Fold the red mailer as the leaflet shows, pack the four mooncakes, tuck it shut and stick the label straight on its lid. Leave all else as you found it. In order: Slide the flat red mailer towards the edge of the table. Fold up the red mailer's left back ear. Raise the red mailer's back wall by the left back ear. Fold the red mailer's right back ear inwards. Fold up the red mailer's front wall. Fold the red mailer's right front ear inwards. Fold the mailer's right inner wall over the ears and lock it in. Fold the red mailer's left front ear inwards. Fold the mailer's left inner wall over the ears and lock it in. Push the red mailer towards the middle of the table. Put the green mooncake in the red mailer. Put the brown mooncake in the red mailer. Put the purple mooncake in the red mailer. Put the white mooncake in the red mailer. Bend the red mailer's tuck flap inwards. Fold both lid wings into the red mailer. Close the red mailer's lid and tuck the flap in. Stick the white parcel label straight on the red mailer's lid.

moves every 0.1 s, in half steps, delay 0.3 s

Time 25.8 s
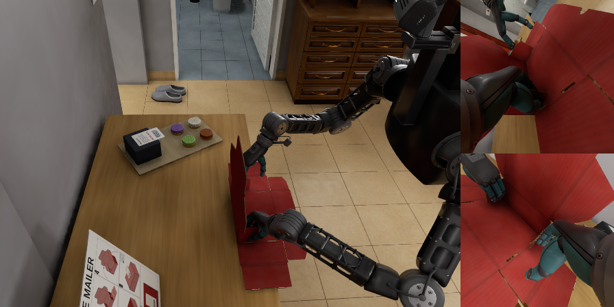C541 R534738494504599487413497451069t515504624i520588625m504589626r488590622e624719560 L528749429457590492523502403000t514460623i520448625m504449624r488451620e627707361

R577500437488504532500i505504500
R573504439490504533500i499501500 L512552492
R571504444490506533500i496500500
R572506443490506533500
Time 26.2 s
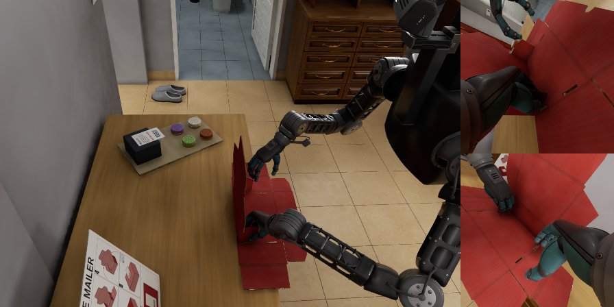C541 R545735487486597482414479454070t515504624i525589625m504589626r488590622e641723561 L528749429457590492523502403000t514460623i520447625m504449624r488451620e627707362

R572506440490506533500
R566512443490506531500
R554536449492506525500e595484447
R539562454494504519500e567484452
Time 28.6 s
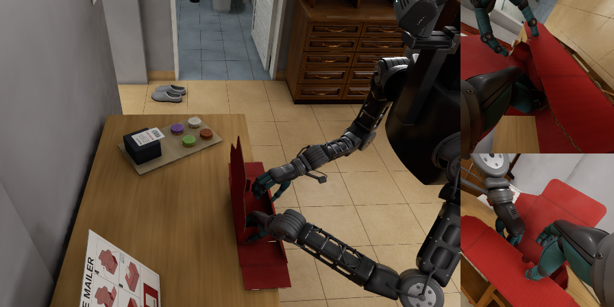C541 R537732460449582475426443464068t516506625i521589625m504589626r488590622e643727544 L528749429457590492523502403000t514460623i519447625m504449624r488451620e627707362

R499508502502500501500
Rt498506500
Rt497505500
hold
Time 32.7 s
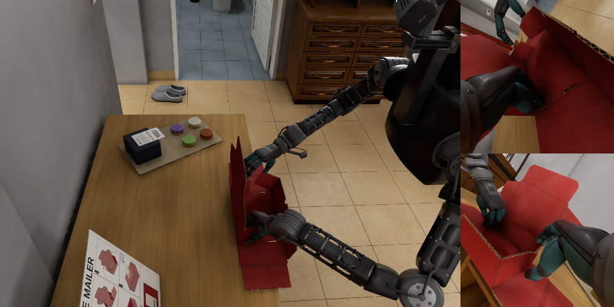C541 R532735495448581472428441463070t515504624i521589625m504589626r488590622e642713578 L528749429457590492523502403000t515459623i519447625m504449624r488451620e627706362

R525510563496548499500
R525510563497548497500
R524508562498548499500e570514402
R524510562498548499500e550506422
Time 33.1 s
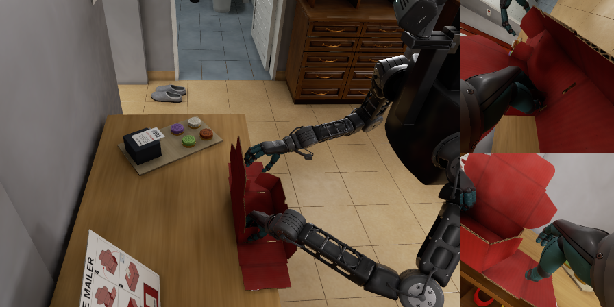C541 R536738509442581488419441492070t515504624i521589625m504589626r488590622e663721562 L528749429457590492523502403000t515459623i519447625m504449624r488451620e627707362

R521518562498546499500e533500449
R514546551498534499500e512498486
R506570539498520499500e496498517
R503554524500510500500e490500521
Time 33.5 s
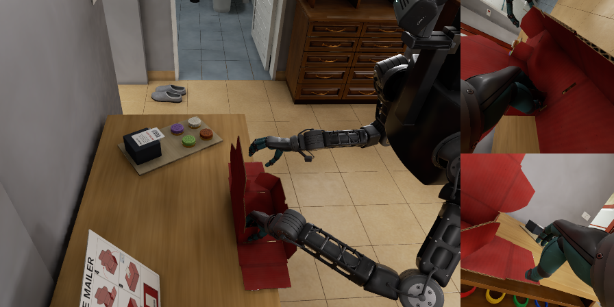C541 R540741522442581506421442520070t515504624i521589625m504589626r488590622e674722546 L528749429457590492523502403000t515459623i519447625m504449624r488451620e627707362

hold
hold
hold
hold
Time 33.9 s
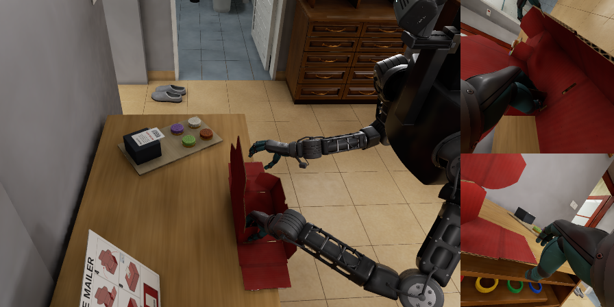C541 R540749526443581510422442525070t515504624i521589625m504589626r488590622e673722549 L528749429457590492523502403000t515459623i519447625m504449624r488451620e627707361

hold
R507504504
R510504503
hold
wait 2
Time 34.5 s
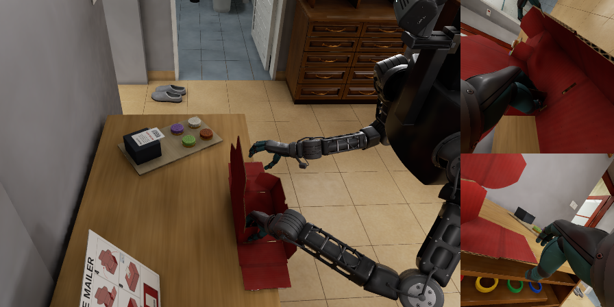C541 R541750526443581510422442525070t515504624i521589625m504589626r488590622e674722549 L528749429457590492523502403000t515459623i519447625m504449624r488451620e627707362

R488502498
R471502497e459510508
R463502495500502500500e451512508
R467496496
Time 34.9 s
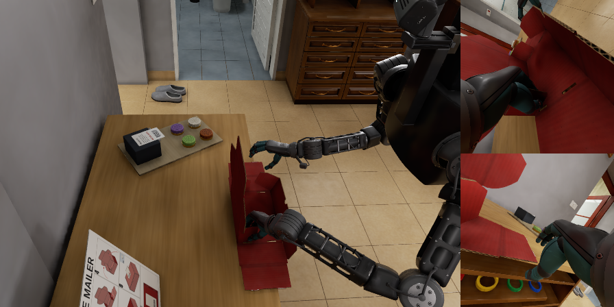C541 R538750526443582510422442525070t515504624i521589625m504589626r488590622e673722548 L528749429457590492523502403000t515459623i519447625m504449624r488451620e627707362

R484472497494496500500
R498444499489492501500t502502501
R504434498483486499500t503503501
R504436493477480496500t503504501
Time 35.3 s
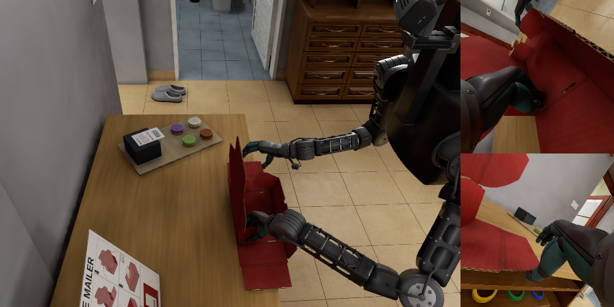C541 R532747525443581508422443526072t512502624i521589625m504589626r488590622e665724550 L527749429457590492523502403000t515459623i519447625m504449624r488451620e627707362

R504440485474474496500e473474582
R506442481475474495500t502504501
R504448474474474494500t502504500
R502452467475476492500t502504500
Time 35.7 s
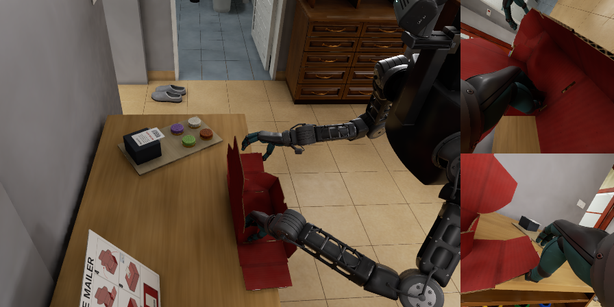C541 R532733521445582485417448522071t515503624i521589625m504589626r488590622e661720563 L527749429457590492523502403000t514459623i519447625m504449624r488451620e627707362

R501458459477478491500
R502470452479480488500t501503500
R505494444489490482500
R507514443501502477500t501502500
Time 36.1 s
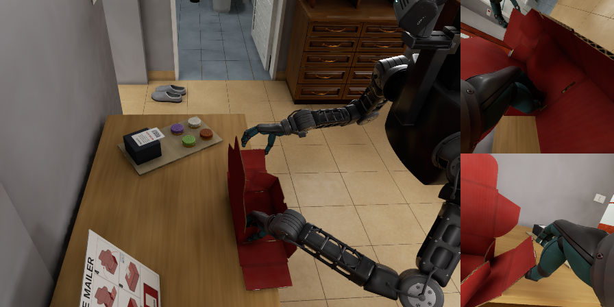C541 R531723514452580464412455517069t515505624i521589625m504589626r488590622e653715576 L527749429457590492523503403000t515459623i519447625m504449624r488451620e627707362

R508518460
R506508487502502494500t501499500
Rt501498500
Rt501497500 L515554494
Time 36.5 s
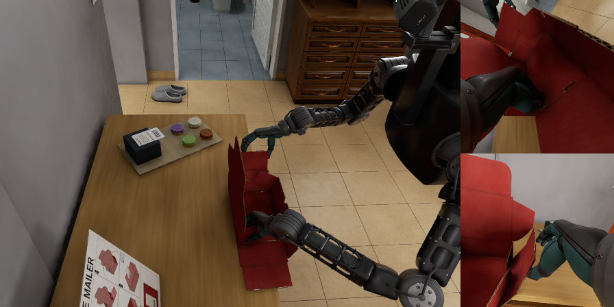C541 R532723502463584460407467516067t515508624i521589625m504589626r488590622e644718571 L527749429457590492523503403000t515459623i519447625m504449624r488451620e627707362

hold
Rt501497500
R514506496501496498500t501485500i500511500m500511500r500511500e499494510
R526512485504488498500t502477497i500516499m500517500r500513500e500490518
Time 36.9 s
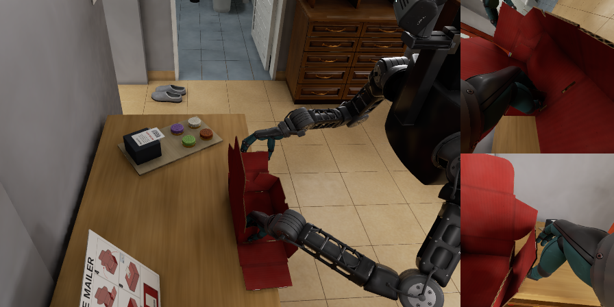C541 R532724503464584460407467516068t515506624i521589625m504589626r488590622e644718571 L527749429457590492523503403000t515459623i519447625m504449624r488451620e627707362

R535516477506484500500t502478495e507490516
R540516474506486502500t503485494r500508500e514496509
R540514474508490506500t499498500i501501500r500505500e523500501
R542512475509494511500t498505502e531506492
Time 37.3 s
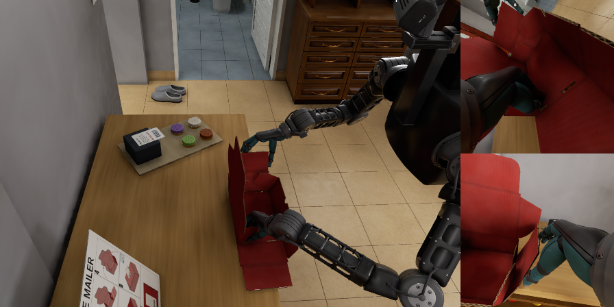C541 R536726499467585460406467507096t517484621i520606624m504606626r487603622e644716574 L527749429457590492523503403000t515459623i519447625m504449624r488451620e627707361

R545512475511498512500
R543512474511500512500t500504502
R540512471515504513500t500502501
R537514469520508514500i501499501
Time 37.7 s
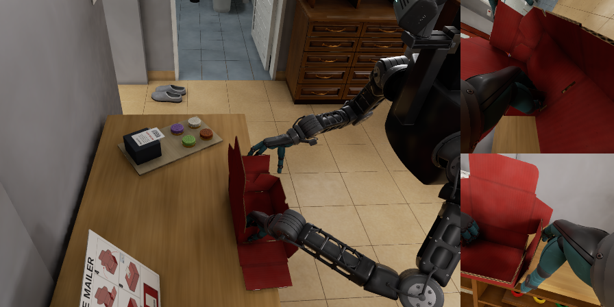C541 R544728493462585465409459501096t515486622i521606624m504606626r487607622e650717572 L527749429457590492523503403000t515459623i519447625m504449624r488451620e627707361

R527514465521512512500
R507510467522516508500
R483504470519510503500
R464498477512500495500i502497501
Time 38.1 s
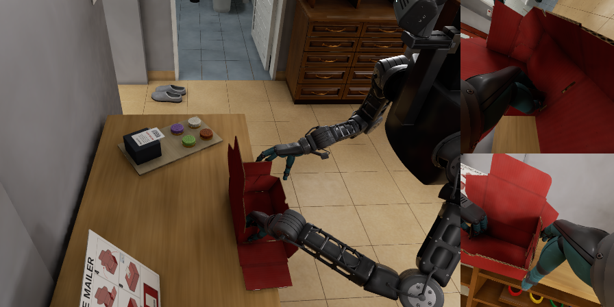C541 R549731487452585480413451501096t515488623i520608623m504606626r487607622e659722561 L527749429457590492523503403000t515459623i519447625m504449624r488451620e627707362

R455496482508490488500
R457496482506484487500i504499501
R470502480509478486500
R485508477510470485500
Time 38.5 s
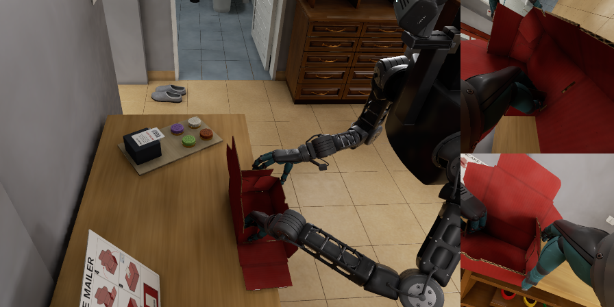C541 R542730483454588487412453498096t515487623i519605624m504606626r487607622e650726551 L527749429457590492523503403000t515459623i519447625m504449624r488451620e627706362

R498514477511468483500i504500500
R504520477516468485500t501502501i504500500
R505530475520472486500
R508540475524476487500t501503501e448488503
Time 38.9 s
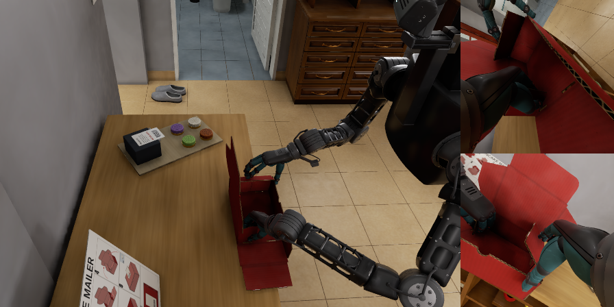C541 R538730479464592486410462479096t514486622i520606624m504606626r487607622e637724554 L527749429457590492523503403000t515459623i519447625m504449624r488451620e627707361

R512548479527484486500t501503501
R515556489526494488500i500499500
R518560497522502487500i498500500m501496500
R519560508517506486500r500498500
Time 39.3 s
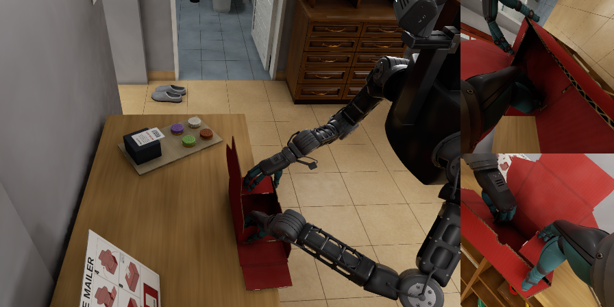C541 R538737474474597497412475459096t515488623i524605624m503609625r487607622e628722555 L527749429457590492523503403000t515459623i519447625m504449624r488451620e627707361

R515544513514510483500i498501500m500499500r500496501
R508522512517514477500m500501500r500495501
R503502505519516471500t500499500r500495502
R502494501519514469500r500494502e444490452
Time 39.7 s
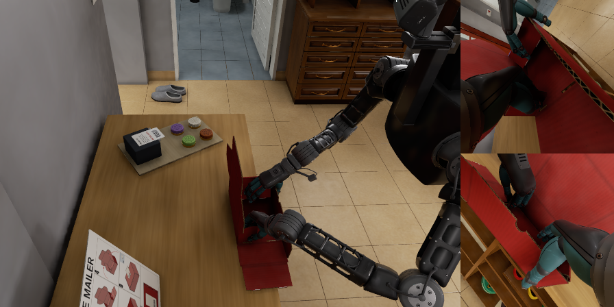C541 R541747474483598510409488460096t516489623i522606624m504605625r488610620e627723550 L527749429457590492523503403000t515459623i519447625m504449624r488451620e627707362

R500488500519512469500e430478462
R500486503519512469500r499495501e425470468
R499484502519512469500e428466468
R499486502517512467500t499500500e431464467
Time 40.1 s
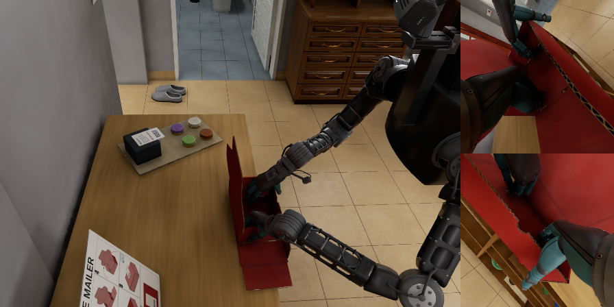C541 R542746475505597524406512469096t516488623i521606624m504606625r489607622e616721541 L527749429457590492523503403000t515459623i519447625m504449624r488451620e627707362

R502490501514510475500r498498501e448470474
R505496504509506486500
Rr498499501
R507502504r498499500
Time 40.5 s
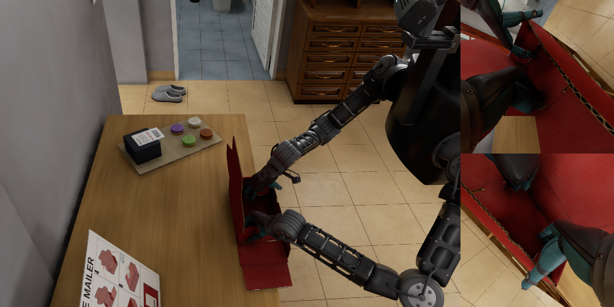C541 R541742474528590534409537479096t515488623i521606624m504606625r488605622e602714535 L527749429457590492523503403000t515459623i519447625m504449624r488451620e627707362

Rr498499500
hold
Rr500501500
Ri501500500r500493501
Rm501500500r500462496
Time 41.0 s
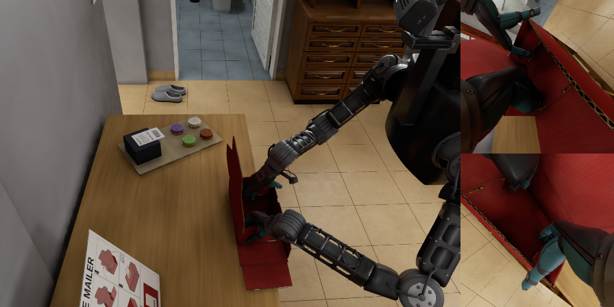C541 R542742475529589535410538480096t515488623i521606624m504606625r488606622e601713535 L527749429457590492523503403000t515459623i519447625m504449624r488451620e627707362

Ri502500500m502500500r501438472
Rr501446450
Rr501474451
Rr501495473
hold
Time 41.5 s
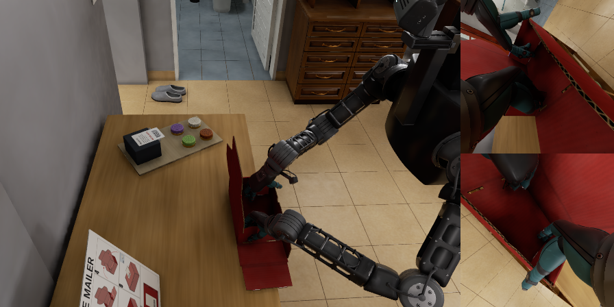C541 R542742475529589535409537480096t515488623i523605625m506606625r489545594e601714535 L527749429457590492523503403000t515459623i519447625m504449624r488451620e627707362

Rr501500497
Lt502483493i500510496m501504498r500501500
Rt501500500 Lt501500500i500501500m500501500r500501500
Lt500502500i500498500m500498500r500498500
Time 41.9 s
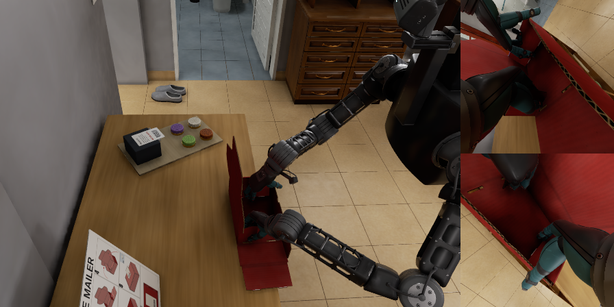C541 R542742475529589535409537480096t515487623i523604625m507606625r490540567e601714535 L527749429457590492523503403000t515459623i519447625m504449624r488451620e627707362

Rt500501500m499500501 Lt501503500i500495500m499496500r500495500
Lt500504500i501491501m500491501r500492500
Lt501504500i501489502m500492501r500491501
Rt500502501 Lt501505501i503487504r500492501
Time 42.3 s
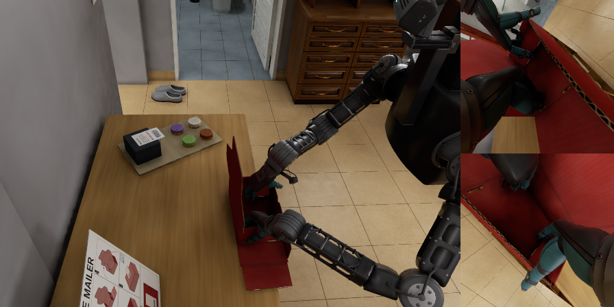C541 R542742475529589535409537480096t516486622i523604625m506606625r490540566e601714535 L527750430457590493523503403003t514465624i518448623m503446624r488448620e627707362

Rt500503501 Lt501506501i504486505r499495501
L518550494t501507501i504485505m500499500
L518554494i504484505
R502504510504496498500e492494509 L521554491t499508502i504482506r500499500
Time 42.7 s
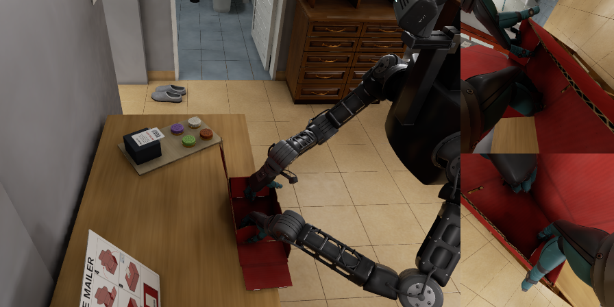C541 R541742475529589535409537480096t515488623i523604625m506606626r490540566e601714535 L527750429457590492523503403007t515465623i519446622m504440625r488439621e627707362

R496506523508492496500e476482522 L522554487t499502501i502488504
R493506533511490496500m499501499e474478528 L523556485t500493498i501495502m500503499
R496504536514494499500e483484523 L523556483t501485495i500501500m501505498
R498500533512498502500t499501500e490492518 L521554481t501483494i500504500m501505498r500505500
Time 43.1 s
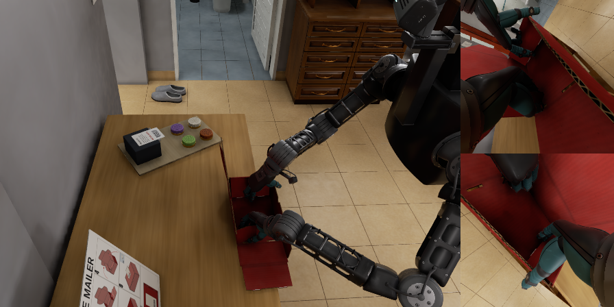C541 R541742477529588538411539478096t516488623i523604625m507606626r490540566e599712537 L527750429457590493523503403007t516465623i520445622m504439625r487438622e627707362

R498498533509502502500 L521554478
R497494537505504504500m496499499 L520554480t501491496
R496490541503506505500t499500500m495498500r501500500 Lt501495498i502508499
R499490538500508506500t500499500m495497500r501500499 L516556485t500498499i502509499m500503499
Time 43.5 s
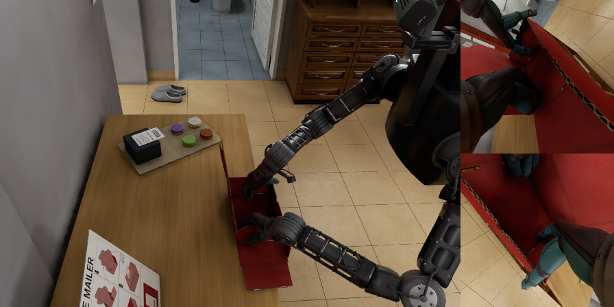C541 R540742480527584546412542476096t515489623i523604625m509608625r489540566e597710540 L528750428457590494523504403000t516455620i519439623m504442624r487442622e628707361

R501492530498512506500m495496501 Lt499500500i502507499r500503499
R502494520495514506500r501500499 Lt499500500i502505500
R501494514492516506500m496495501 Lt500501501i501503501m500502500r501503499
R502494510488516508500m497496501r502500499 Li501501502
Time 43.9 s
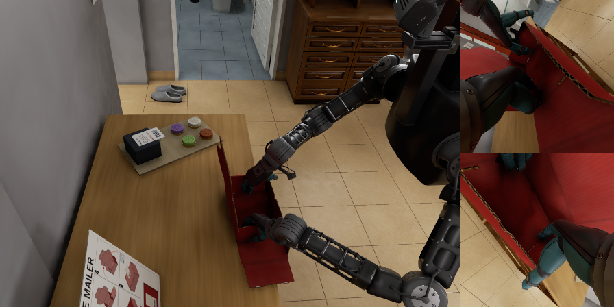C541 R539740484525585546411539476096t515488623i523604625m507609624r489540567e597709543 L528750427457590494522505403000t516455620i519441623m505441624r487441622e628706360

R505496507485518511500 L513554490t500500501i501500502
R507498501485518511500m497498501 L512556492492498491500t500501500i501499502r500502499
R508498496484516510500 L514556493t500503501i501497502m499500500
R507498495487510510500 L512556495t500504501m500499500r500501500
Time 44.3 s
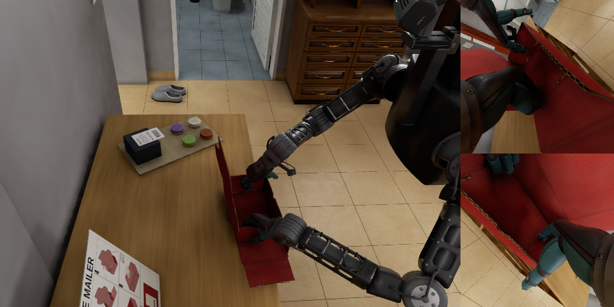C541 R538738484523590537407531481096t515488623i523604625m506605625r491540566e599711544 L528750428457590494523504403000t516458622i519444622m504442624r488442622e628706360

R506500500493506505500r499500500 Lt500504502i501495503m500499501
Lt500505502m500499501
Rm499501500r499500501 Lt500504502
hold
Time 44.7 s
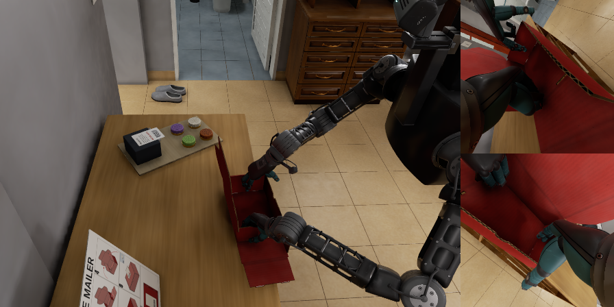C541 R539738482519594527404524485096t515488623i523604625m505604626r491540565e602713546 L528750428457590493523503403001t516460622i519445622m504442624r488443622e628706361

R506502502 Lt500505502i501494503
Rm500502500
Lt499506502i502493503m500499500
hold
Rm500502499 Lt500506502
Rm500503499
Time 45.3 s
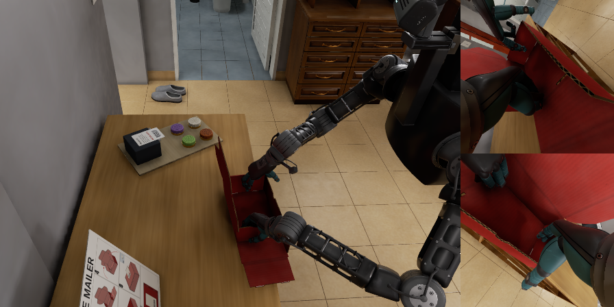C541 R539738482520594527404524486096t515488623i523604625m505605626r490540566e602713545 L528750428458590492523503403002t516460622i519445622m504441625r488443622e628706361

Li501493504
Lt502503501
hold
Rm499502500
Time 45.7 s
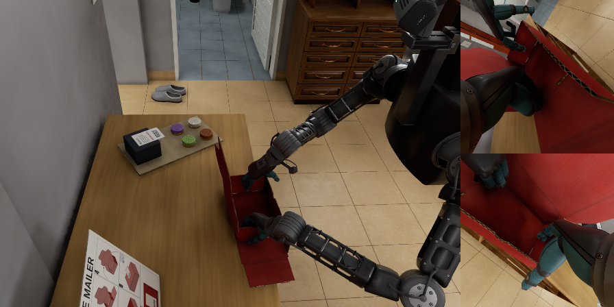C541 R539738482520594527404524486096t515488623i523604625m506606625r490540566e602713545 L528750428457590493523503403004t513462623i520446621m504440625r488443622e628706361

hold
Lt502501501m500501500
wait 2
Lt502502501
Rm498501500
Lt502503501
hold
Li501492504
Lt502504501m500499500
hold
